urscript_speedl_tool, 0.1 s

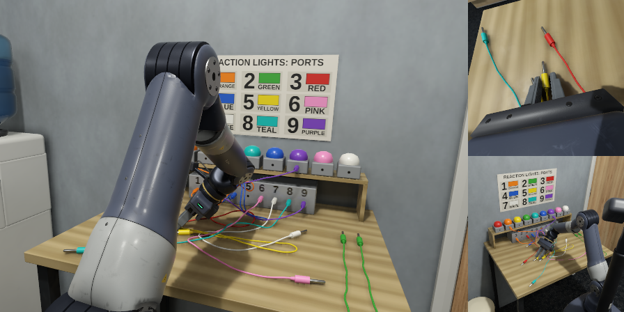R -138 338 751, -68 73 7, 9 0 100, 20. Base. Camera 1175, 1 20 98, 100 -3 0

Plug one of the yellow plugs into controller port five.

speedl(in_tool([0.000, 0.000, 0.000, 0.00, 0.00, 0.00]), a=5)
rq_move(251)
set_base([0.000, 0.000, 0.00])
